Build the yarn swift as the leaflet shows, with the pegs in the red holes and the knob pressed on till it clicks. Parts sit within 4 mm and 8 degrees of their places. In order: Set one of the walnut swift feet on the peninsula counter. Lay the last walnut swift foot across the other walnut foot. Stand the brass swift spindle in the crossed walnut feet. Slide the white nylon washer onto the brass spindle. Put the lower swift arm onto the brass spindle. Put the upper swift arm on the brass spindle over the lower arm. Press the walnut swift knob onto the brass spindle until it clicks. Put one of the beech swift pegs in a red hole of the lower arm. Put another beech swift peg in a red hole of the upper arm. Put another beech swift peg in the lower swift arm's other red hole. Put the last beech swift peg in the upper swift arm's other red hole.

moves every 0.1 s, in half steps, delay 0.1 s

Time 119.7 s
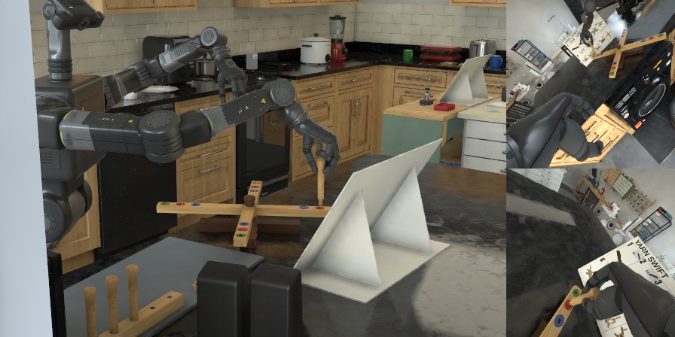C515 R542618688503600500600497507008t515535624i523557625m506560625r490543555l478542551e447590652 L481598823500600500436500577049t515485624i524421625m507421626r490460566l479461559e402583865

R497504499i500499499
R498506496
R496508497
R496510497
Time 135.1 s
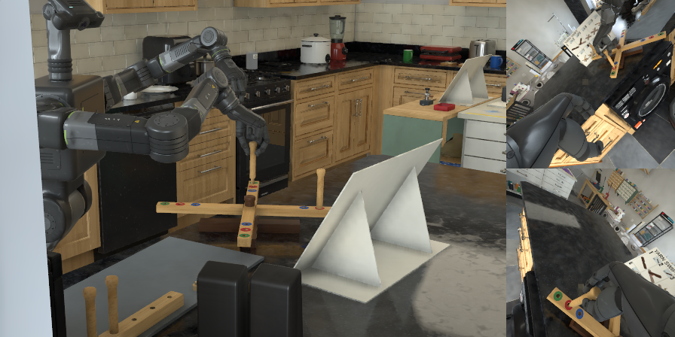C515 R499618736505600501600495507008t515535624i524556625m506559625r490543556l478542551e449593660 L481599823500600500436500577049t515485624i524421625m507421626r490460566l479461559e402583865

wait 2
R496498500499500498500
R496500500
R496502500499500498500
R497504499
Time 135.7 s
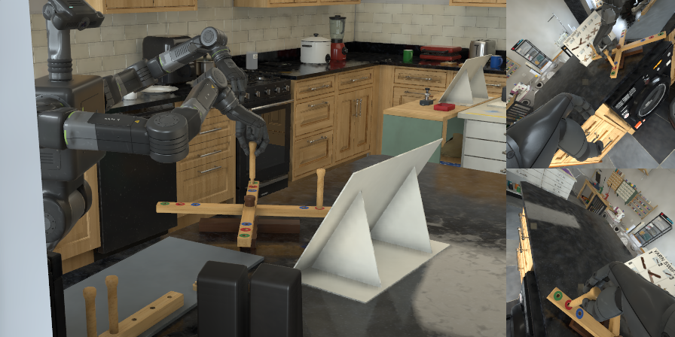C515 R499618736506600500600494507008t515535624i524556625m506559625r490543556l478542551e449593660 L481599823500600500436500577049t515485624i524421625m507421626r490460566l479461559e402583865

R497506499
R498508496
R498510496
R498510496
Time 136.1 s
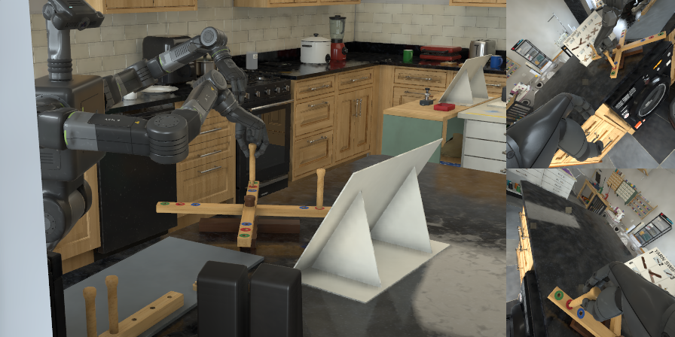C515 R499620736506600500600494507008t515535624i524556625m506559625r490543556l478542551e449594660 L481599823500600500436500577049t515485624i524421625m507421626r490460566l479461559e402583865

R497508499
R497508499
R497510499
R496512497
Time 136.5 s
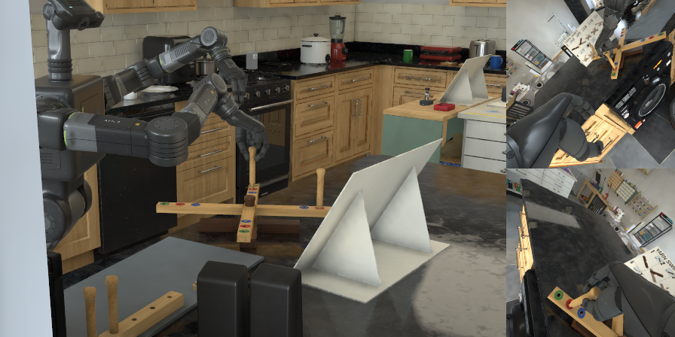C515 R499622736506600500600494507008t515535624i524556625m506559625r490543556l478542551e449595660 L481598823500600500436500577049t515485624i524421625m507421626r490460566l479461559e402583865

R498510496
R498508496
R498506496
hold
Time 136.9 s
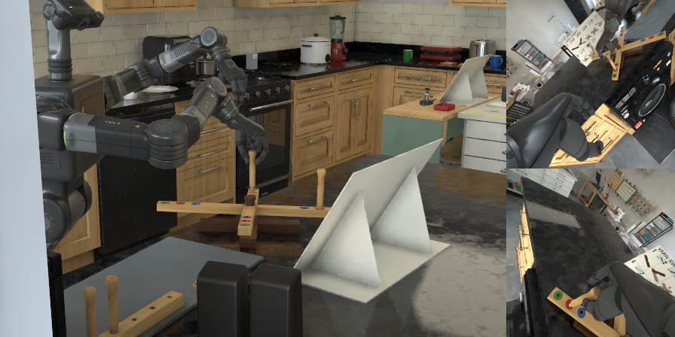C515 R499625736506600500600494507008t515535624i524556625m506559625r490543556l478542551e449597660 L481598823500600500436500577049t515485624i524421625m507421626r490460566l479461559e402583865

R497498499
hold
hold
R496490497
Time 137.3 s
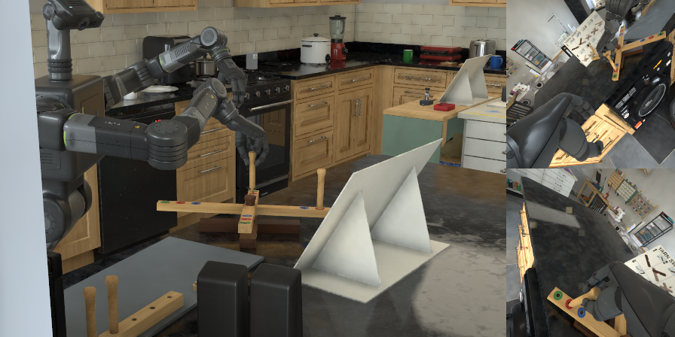C515 R499625736506600500600494507008t515535624i524556625m506559625r490543556l478542551e449597660 L481598823500600500436500577049t515485624i524421625m507421626r490460566l479461559e402583865

R496482497
R496474497
R497474499
R497474499
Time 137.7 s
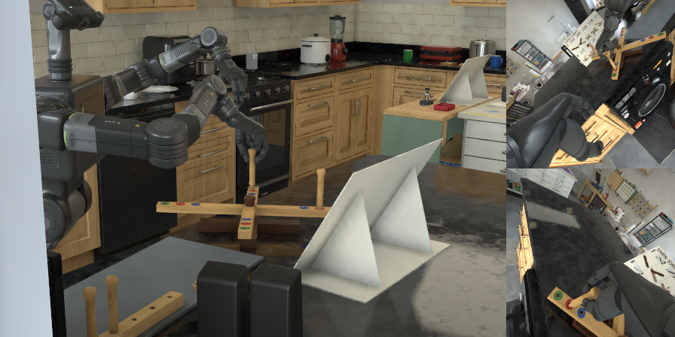C515 R499622736506600500600494507008t515535624i524556625m506559625r490543556l478542551e449596660 L481598823500600500436500577049t515485624i524421625m507421626r490460566l479461559e402583865

R497476499
R498484496
R498492496
hold
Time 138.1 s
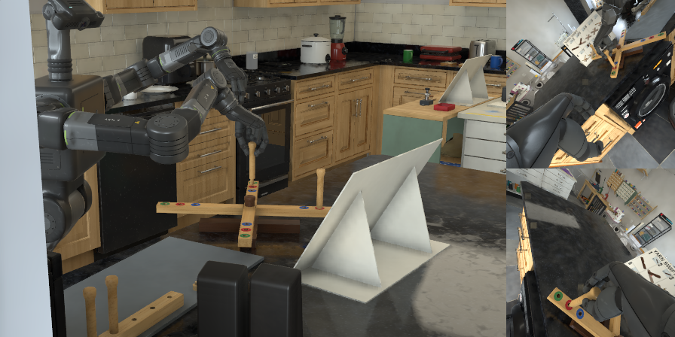C515 R499618736506600500600494507008t515535624i524556625m506559625r490543556l478542551e449594660 L481598823500600500436500577049t515485624i524421625m507421626r490460566l479461559e402583865

hold
hold
R497498499
hold
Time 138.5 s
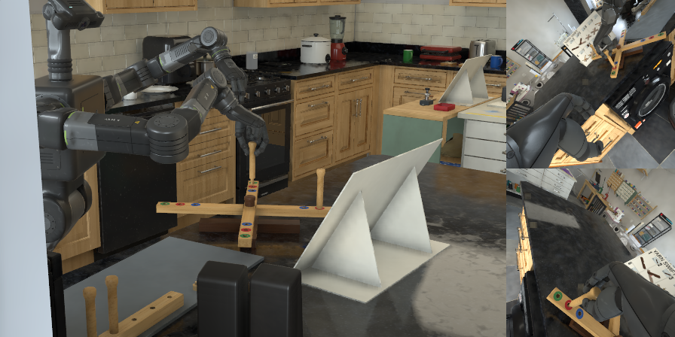C515 R499618736506600500600494507008t515535624i524556625m506559625r490543556l478542551e449594660 L481598823500600500436500577049t515485624i524421625m507421626r490460566l479461559e402583865

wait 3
R499500498502500499500
R499502498
R499502498
R499504498
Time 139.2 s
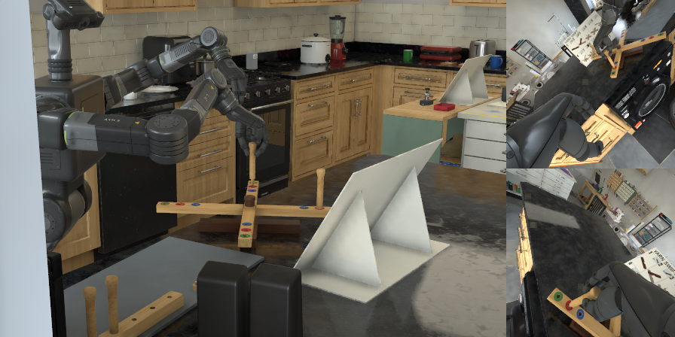C515 R499619736506600501600494507008t515535624i524556625m506559625r490543556l478542551e449594660 L481599823500600500436500577049t515485624i524421625m507421626r490460566l479461559e402583865

R497506499
R496508497
R496508497
R498510496
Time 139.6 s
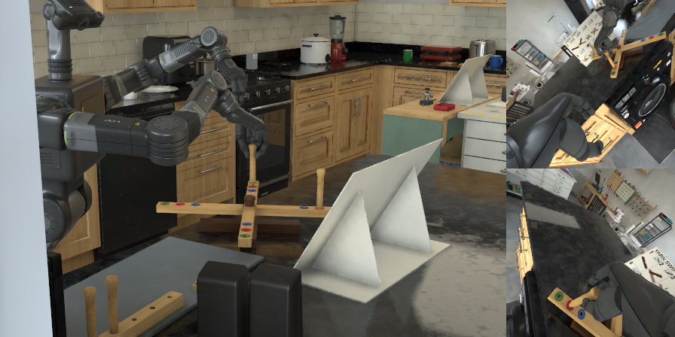C515 R499620736506600501600494507008t515535624i524556625m506559625r490543556l478542551e449595660 L481599823500600500436500577049t515485624i524421625m507421626r490460566l479461559e402583865

R497510499
R497510499
R497510499
R498510496
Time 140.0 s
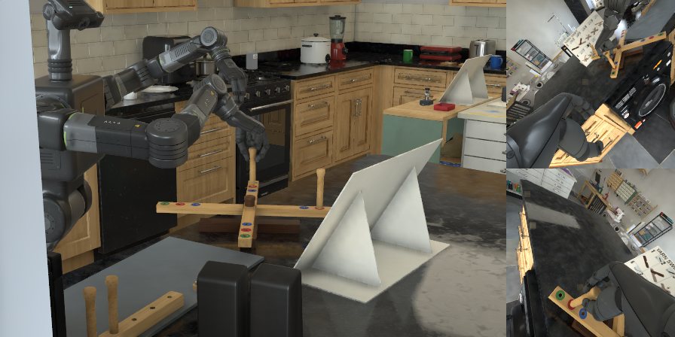C515 R499623736506600501600494507008t515535624i524556625m506559625r490543556l478542551e449596660 L481598823500600500436500577049t515485624i524421625m507421626r490460566l479461559e402583865

R498508496
R496506497
R497502499i499498499
hold
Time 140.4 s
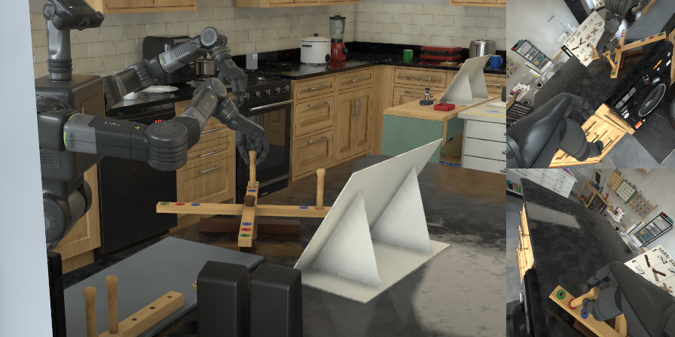C515 R499625736506600501600494507008t515535624i524556625m506559625r490543556l478542551e449598660 L481598823500600500436500577049t515485624i524421625m507421626r490460566l479461559e402583865

hold
hold
Rt500504499i500499500m500496499
Rt501500500i501500500m500499500
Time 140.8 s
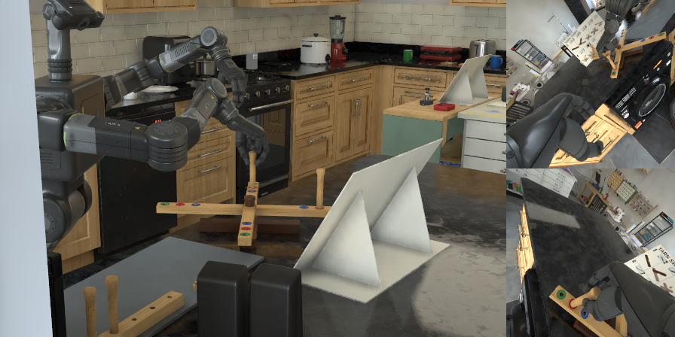C515 R499625736506600501600494507008t515535624i523556625m506559625r490543556l478542551e449598660 L481598823500600500436500577049t515485624i524421625m507421626r490460566l479461559e402583865

Rt500499500i500501500m500501500
Rt500498500i500502500m500502500
Rt499498500i500503500m500503500
Rt500497500i500503500m500503500
